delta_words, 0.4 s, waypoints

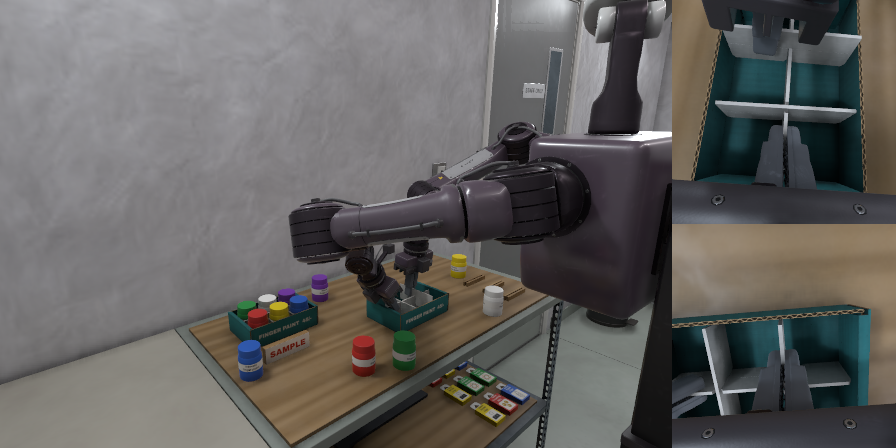R 201 489 1077, -8 99 9, 78 0 62, 2. L 145 500 1003, 46 81 37, 62 1 -78, 2. Base. Camera 553, -1 26 97, 100 2 0

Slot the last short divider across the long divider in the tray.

R down 21 away 1 tipaway 0 close 2 L left 1 up 1 tipaway 0 close 2 B500500500
